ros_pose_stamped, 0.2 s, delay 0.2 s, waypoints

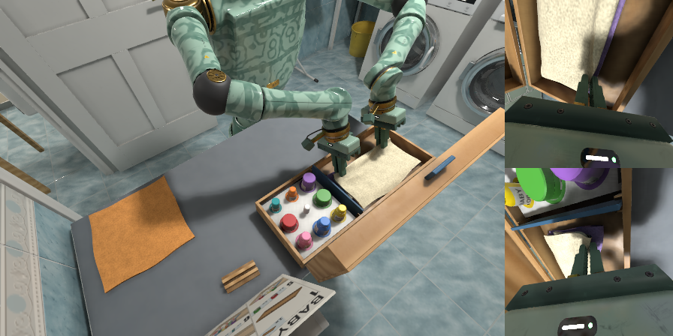R 582 -73 842, 38 0 -92, -92 1 -38, 6. L 583 108 839, 38 2 -93, -93 0 -38, 5. Base. Camera 789 -469 1422, -52 27 -81, 56 83 -8
right_pose: {position: {x: 0.5816, y: -0.0733, z: 0.8420}, orientation: {x: -0.692, y: 0.696, z: -0.136, w: 0.139}}
right_gripper: {position: 0.0064}
left_pose: {position: {x: 0.5831, y: 0.1082, z: 0.8391}, orientation: {x: -0.696, y: 0.692, z: -0.130, w: 0.141}}
left_gripper: {position: 0.0050}
base: {forward: 0.0000, left: 0.0000, turn_left: 0.000}

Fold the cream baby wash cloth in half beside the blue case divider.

right_pose: {position: {x: 0.5817, y: -0.0735, z: 0.8399}, orientation: {x: -0.692, y: 0.696, z: -0.135, w: 0.138}}
right_gripper: {position: 0.0072}
left_pose: {position: {x: 0.5823, y: 0.1094, z: 0.8373}, orientation: {x: -0.696, y: 0.692, z: -0.129, w: 0.141}}
left_gripper: {position: 0.0044}
base: {forward: 0.0000, left: 0.0004, turn_left: 0.000}
